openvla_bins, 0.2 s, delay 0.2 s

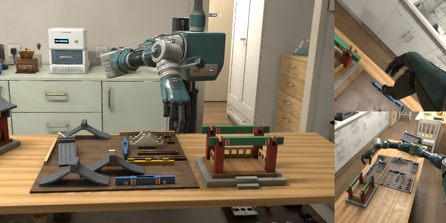R 35 43 1058, -4 96 26, 29 26 -92, 29, tips 15 25 125, 24 68 125, 6 69 126, -10 40 66, -21 39 60. Base. Camera 480, 3 -97 -25

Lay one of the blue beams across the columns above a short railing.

103 153 124 129 139 130 78 128 128 128 128 128 128 128 128 128 128 128 128 128 128 128 128 128 128
